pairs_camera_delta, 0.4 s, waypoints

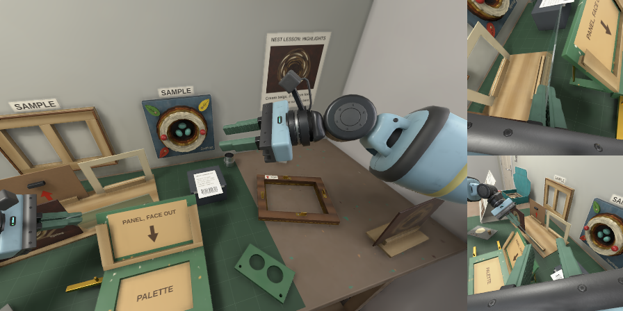R -11 -36 385, -93 10 36, 14 -79 59, 34. L -384 152 460, 49 15 86, 38 85 -36, 2. Base. Camera 522, 0 -81 -59

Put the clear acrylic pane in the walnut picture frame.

R: position x=+0 y=+0 z=+0 | L: position x=+23 y=-128 z=-71 rotation rx=-6.2 ry=+9.6 rz=+0.9 grip=-2 | base forward=+0 left=+0 turn_left=+0.0
